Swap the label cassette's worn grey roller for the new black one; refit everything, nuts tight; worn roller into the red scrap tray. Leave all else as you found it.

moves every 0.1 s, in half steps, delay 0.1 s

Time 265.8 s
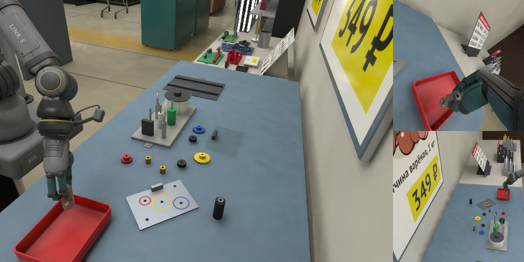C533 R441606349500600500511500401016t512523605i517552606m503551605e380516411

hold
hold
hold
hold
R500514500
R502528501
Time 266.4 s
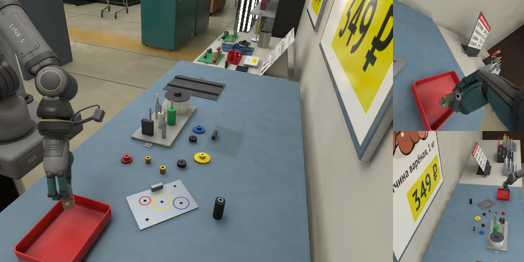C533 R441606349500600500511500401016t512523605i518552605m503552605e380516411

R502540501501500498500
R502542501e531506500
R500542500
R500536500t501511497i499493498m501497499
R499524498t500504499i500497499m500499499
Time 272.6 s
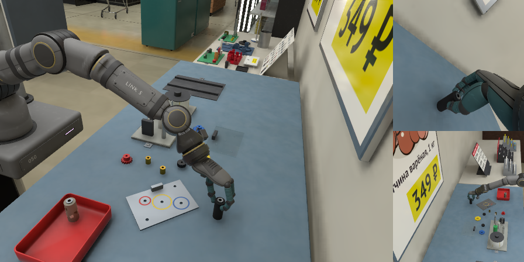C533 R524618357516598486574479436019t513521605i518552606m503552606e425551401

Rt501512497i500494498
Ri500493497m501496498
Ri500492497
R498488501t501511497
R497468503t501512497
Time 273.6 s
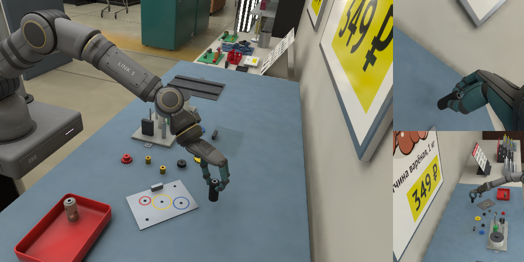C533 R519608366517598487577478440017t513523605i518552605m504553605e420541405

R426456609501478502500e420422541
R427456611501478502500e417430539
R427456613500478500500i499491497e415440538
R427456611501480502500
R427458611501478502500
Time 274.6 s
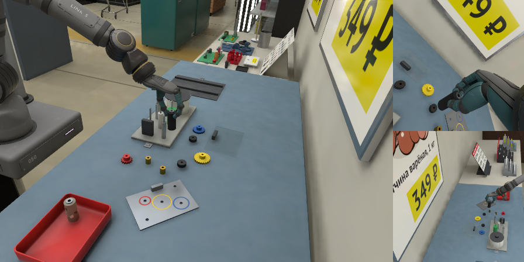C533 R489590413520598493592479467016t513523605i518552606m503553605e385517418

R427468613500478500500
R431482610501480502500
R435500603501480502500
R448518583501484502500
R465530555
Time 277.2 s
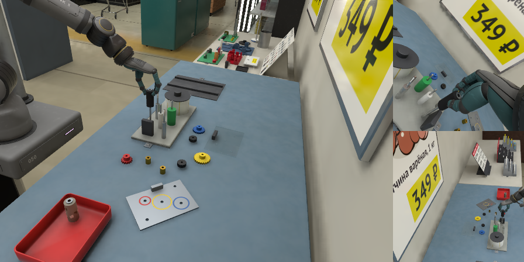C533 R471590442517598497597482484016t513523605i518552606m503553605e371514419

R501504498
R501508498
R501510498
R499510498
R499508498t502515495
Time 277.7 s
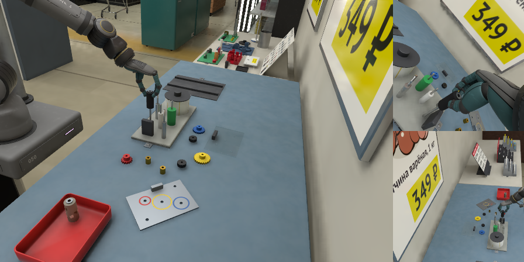C533 R471592442516599498597483484016t512523605i518552605m503553605e372515419

hold
hold
hold
R501514498
R502530499
R502544499
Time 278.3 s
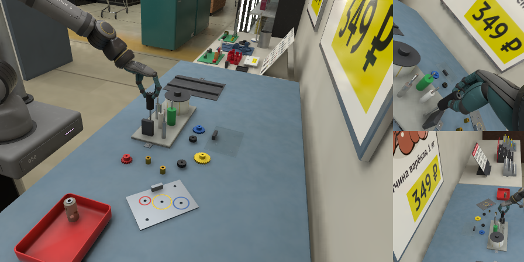C533 R471593442516599498597483484016t512524604i518552605m503553605e373515419

R500552500
R499556498t503515496
R499558498
R499558498
R499556498
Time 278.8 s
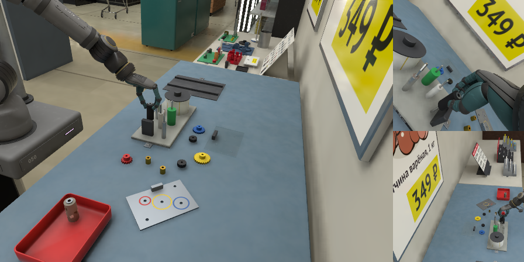C533 R471604442516599498597483484016t513523605i518552605m503553605e379515421

R501550498
R501542498t502511497i499493498m500497499
R500528500t500504499i500498499m500499499
R500514500t500499500i500501500m500501500
Rt500499500i500501500m500501500
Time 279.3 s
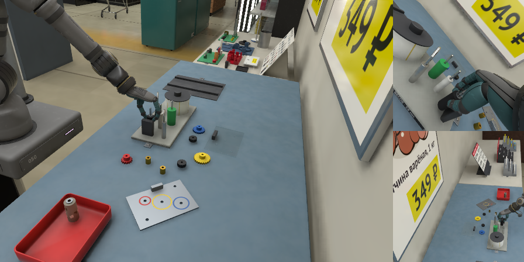C533 R471614442516599498597484484017t513523605i518552606m503553605e386517423

Rt500498500i500502500m500502500
R499500498t500498500i500502500m500503500
Rt500495500i500507500m500506500
Rt500493500i500510500m500509500
R501500498
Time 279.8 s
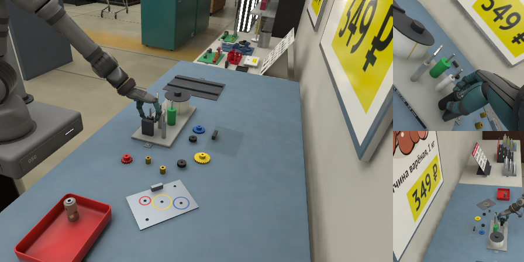C533 R471615442516599498597483484026t513519605i518558606m503558605e387517423

Rt500497500
Ri499501500
R499488498
R499468498
R499444498
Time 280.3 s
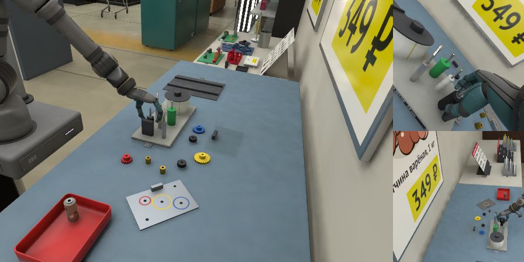C533 R471614442516599498597483484037t513514605i518564606m503564605e386517423

R502424499
R503414489500502500500t500506500i500494500m500495500
R505414474500506500500
R509430450499516498500t500506500i500494500m500495500
R515456425499530496500t500502500m500499500
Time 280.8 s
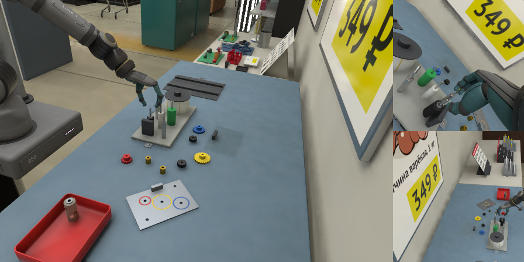C533 R472598439517599497597483482028t513519605i517559606m503560605e376515420

R518484408499540496500t500507499i500495499m500498500
R523508394496546495500t500501500i500500499
R523528388496548495500i500501500
R524542383494548493500
R524550383494548493500
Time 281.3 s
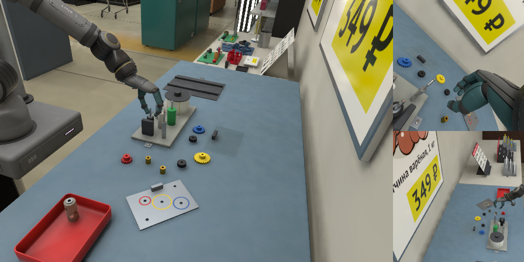C533 R475596421518598491589480458022t513523604i517556605m503558605e377515419

R526556383494548493500
R526558383495548495500
R526560383495548495500
R523558386495546495500
R521556388494546493500
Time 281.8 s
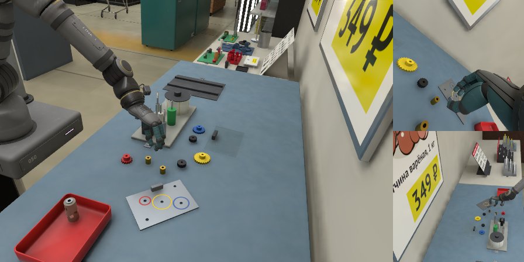C533 R481609394516597481565475428023t513522605i517557606m503557605e393519419

R518554406495538495500
R515550434497526497500
R508540462498514499500
R503522482499506498500
hold
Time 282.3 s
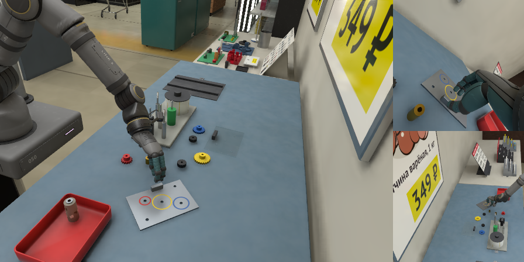C533 R484620378514596475547471417023t513522605i517557606m503557605e407527417

hold
hold
R500500500
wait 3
R501512496
R502524493
R504532491
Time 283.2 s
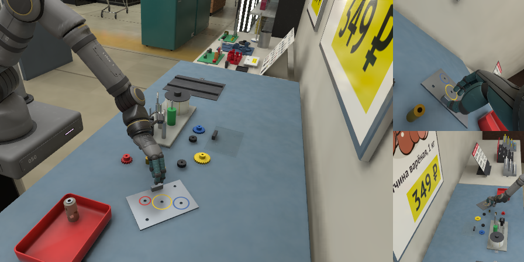C533 R484620378514596475547471417023t513522605i517557606m503557605e408528417

R504530493t500503500i500496500m500497500
R502522493t500505500i500494500m500495500
R503512495t500505500i500494500m500495500
Rt500505500i500494500m500495500
Rt500505500i500494500m500495500
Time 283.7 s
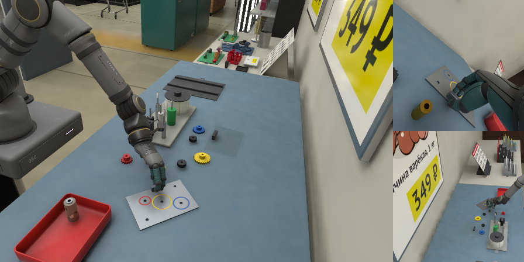C533 R485626377514596475547471417015t513526605i517553606m503553605e412531417

Rt500505500i500494500m500495500
Rt500501500i500495500m500495500
Rt500503499i500497499m500499500
R500500500t500508497i500494497m500498498
Rt501513496i500492497m501497498
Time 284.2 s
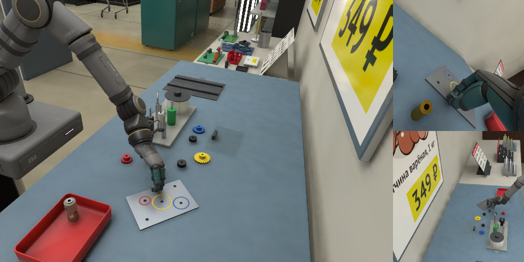C533 R485626377514596475547471417008t513528605i518548606m503549606e412531417

Rt501515495i499490496
Rm500496498
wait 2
R500480500
R497460505
R493438527498494501500
R487426551498486501500
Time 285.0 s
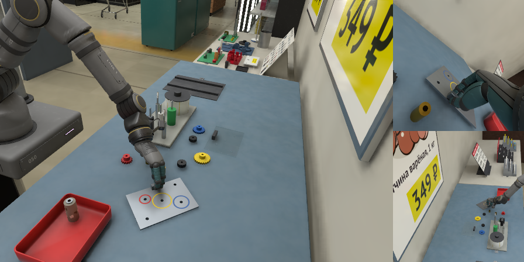C533 R485625377514596475547471417006t513530605i517548606m503549605e410530417

R482418578498478499500
R477418591498472499500
R476418600496470499500
R476420602496470499500
R477420604496470499500
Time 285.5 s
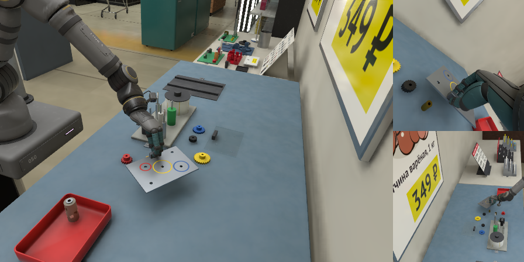C533 R482609390518595476557470424006t512530604i517548606m503549605e395520419

R475424604496470499500
R474434609496468499500
R474446615498466499500
R473466621498464499500
R472482624498464499500
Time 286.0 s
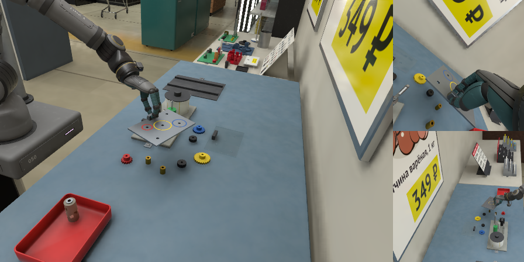C533 R477594413524594477573467440006t512530604i517548606m503549605e380515420

R470492626496464499500
R470496626496464499500
R473498620497464497500
R475500604497468497500
R483512575499478498500
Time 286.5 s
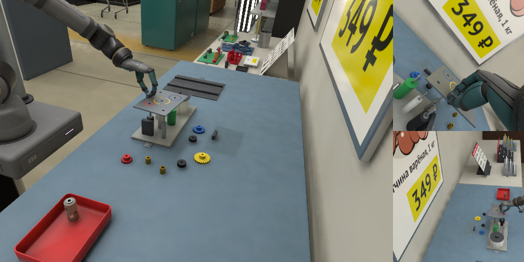C533 R471590440531594482585465462006t512530604i517548606m503549605e376515422

R489522544500486500500
R495520520
hold
R500502500
hold
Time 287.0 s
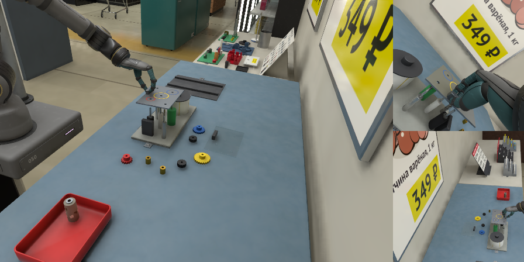C533 R468594454534593486589464474006t512530604i517548606m503549605e378515423

hold
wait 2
R501502496502502501500
R501506498505504503500
R501508498505504505500
R501506498505504505500t503513496m501495498
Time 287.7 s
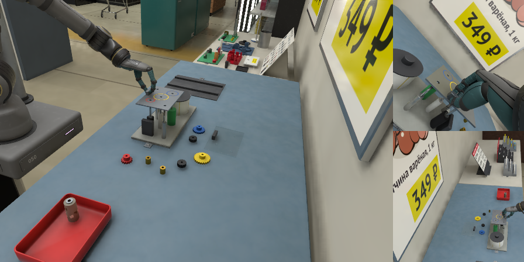C533 R469594454533594487590465473006t512530604i517548606m503549605e378515424

R501504498
hold
hold
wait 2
R499498498498498501500
R499500498497496503500
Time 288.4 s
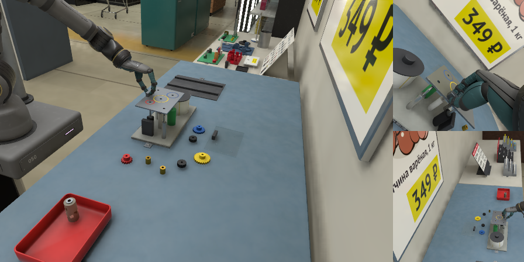C533 R469596454530595488590468470006t513530605i517548606m504549605e379516424

R499502498
R501506498
R501508498498500501500
R499508498
hold
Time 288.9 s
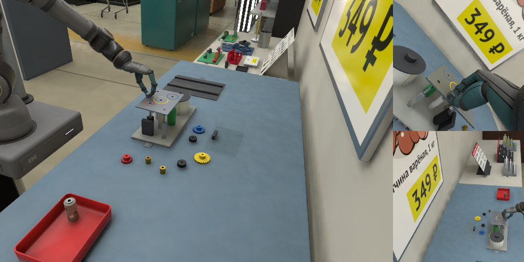C533 R469597453529595487591469472006t513530605i517548606m504549605e380516424

hold
hold
hold
R501512498
R501524498499500498500
R499538498
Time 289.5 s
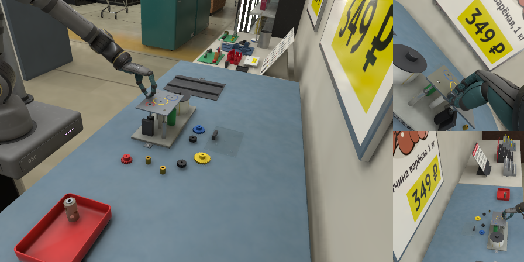C533 R469598454529595487591468472006t513530605i517548606m504549605e380516424

R499544498499498496500
R499542498
R499536498t501510497i500492497m500496498
R499524498501500498500t500503499i500497499m500499499
Rt500499500i500501500m500501500
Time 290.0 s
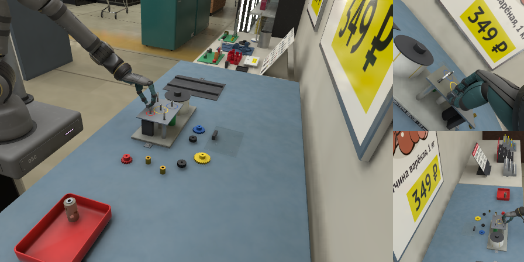C533 R469606454530594486590467473006t513530605i517548606m504549605e386517427

R499504498t500499500m500501500
Rt500498500i500502500m500502500
Rt500498500i500502500m500503500
Rt500494500i499507500m500506500
Rt500491500i500509500m500507500
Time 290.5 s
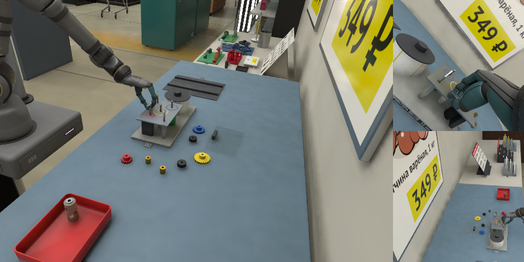C533 R468608454531594487590466473012t513527605i517551606m504552605e387518427

Rt500493500i500507499
Rt500497500
hold
R501488498
R501470498
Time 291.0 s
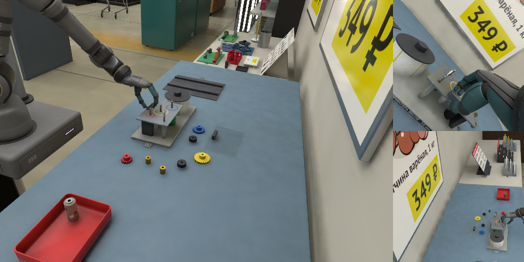C533 R468608454531594487590466473026t513520605i517559605m504558605e387518427

R503448497i500499500
R506430498
R529430498501504504500t500497500i500502500m500503500
R562448498505510511500
R596474496510516520500t500498500
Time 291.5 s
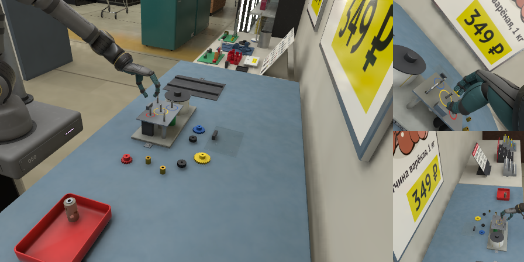C533 R471597454530594487590467472028t513519605i517559605m503560605e381516425

R621496494513520523500
R631512493515520525500
R635526492515522525500
R626544492515520523500
R616566493514518519500
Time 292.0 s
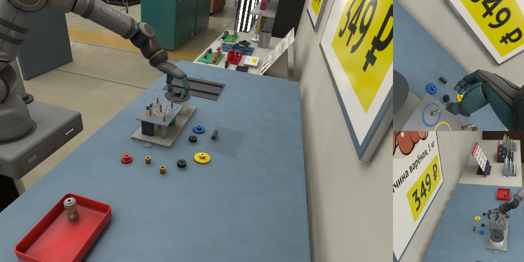C533 R496597453511599493589487456030t513518605i517561605m503561606e400524428

R596586494512514515500
R575602494509512512500
R550598494506508507500
R530584496505506503500
R514556498
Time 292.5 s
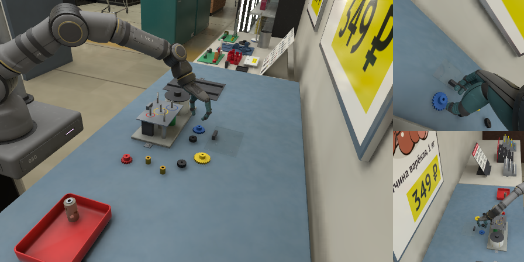C533 R512614452500600499585499448030t513518605i517561605m503561606e421543432

R504530499
hold
R499502498
hold
hold
hold
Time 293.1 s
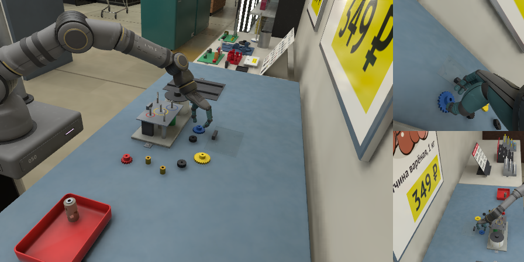C533 R514621453500600500585500447030t513518605i517561605m503561606e423547432

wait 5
R498508499
R498516499
R497522497
R499522496t500504500i500498500m500497500
R499516498t500506500i500496500m500494500
R500510500t500506500i500496500
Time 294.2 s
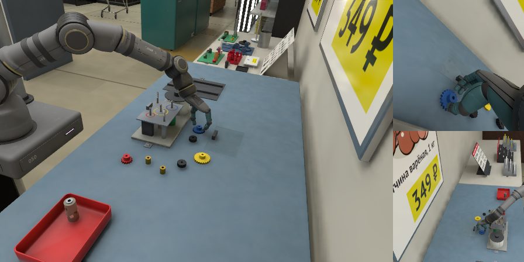C533 R514625452500600500585500447030t513518605i517560605m503561606e424548433

Rt500506500i500496500m500494500
R499500498t500505500i500496500m500494500
Rt500505500i500496500m500494500
Rt500505499i500495500m500494499
Rt500502499i500499500m500498499
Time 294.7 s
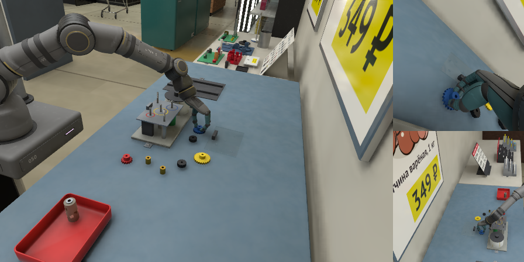C533 R514626453500600500585500447015t513526605i517555605m503552606e424549433

Rt500507498i500497499m500498499
Rt501512496i500495498m500497498
Rt501514496i500493498m500496498
hold
Rt500509498i500495499
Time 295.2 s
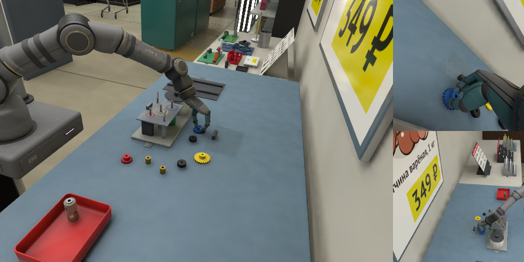C533 R514626453500600500585500447013t513527604i518553605m503551606e424549433

Rt500508498
hold
R499490498
R499472498
R496446499
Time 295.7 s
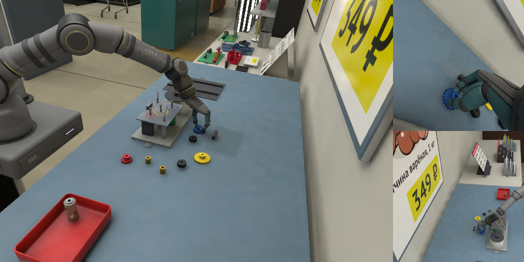C533 R514626453500600500585500447012t513527605i518554605m503551605e424549433

R489422499500502500500
R475406501500506500500
R462394504500512500500
R440396508500518500500
R418406512500524500500
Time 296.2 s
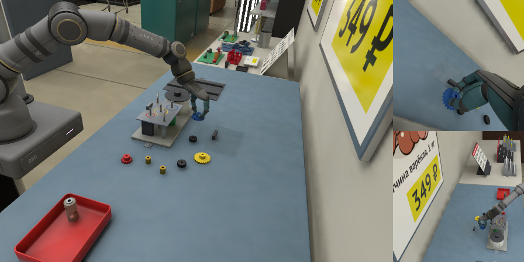C533 R510610453500600500583500444012t513527605i518554605m503551605e419541432

R404426514500528500500t500510497i499493498
R400450513501530502500t500512496m501495498
R416480511501526502500i499492497
R441506506499518502500
R468518503
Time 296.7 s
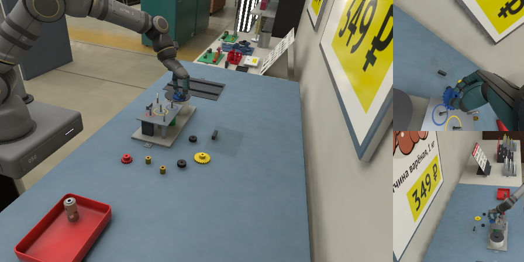C533 R492596456501600500571500430012t513528605i518553605m503551605e407529432

Rt500508498i500495499m500496499
hold
R499502498
hold
hold
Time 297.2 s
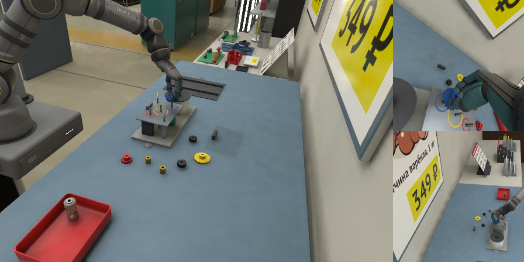C533 R488598457500600500568500427013t513527605i518553605m503551606e405528433

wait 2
R499500498501500498500
R498500501
R498502501499500496500
hold
R499506498
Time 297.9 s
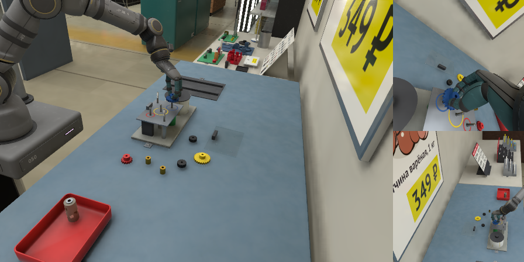C533 R488599457501600500568499427013t513527605i518553605m503551606e405528433

R499508498
R499510498
R499510498
hold
hold
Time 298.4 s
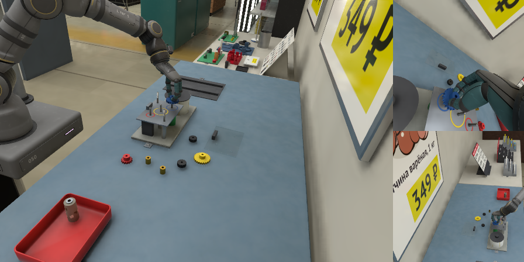C533 R488600457502600499568498427013t513527605i518553605m503551606e405528433

hold
hold
R499510498
R499522498
R499530498
R499528498t501507498i499496499m500497499
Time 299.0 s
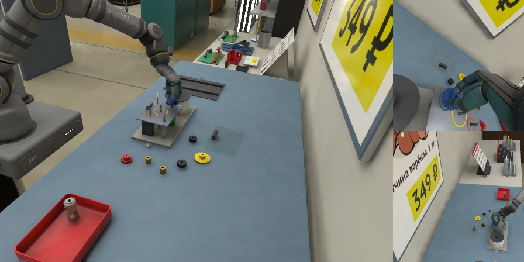C533 R488602457502600499568498427013t513527605i518553605m503551606e406529434

R499520498t500502500i500499500m500499500
Rt500499500i500501500m500501500
R501504498t500499500i500501500m500501500
Rt500498500i500502500m500502500
Rt500498500i500502500m500503500
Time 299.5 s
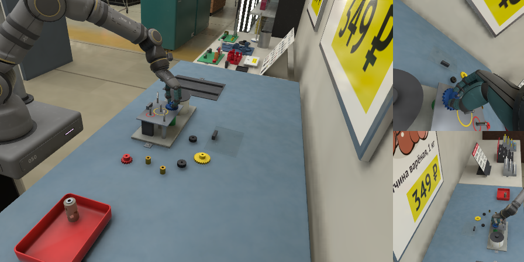C533 R488607457502600499568498427015t513526605i518555606m503553606e407530434

Rt500494500i500505500m500507500
Rt500490499i500507499m500509499
Ri500505499m500507499
Rt500495500i500503500
Rt500499500m500501500
